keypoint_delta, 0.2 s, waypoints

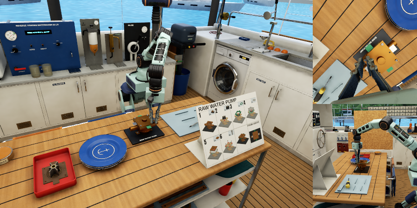R 17 632 921, 0 100 0, -100 0 1, 13. Base. Camera 745, 2 50 87, 100 -5 0

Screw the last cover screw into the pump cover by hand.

R500503500510501501489501499 B500500500
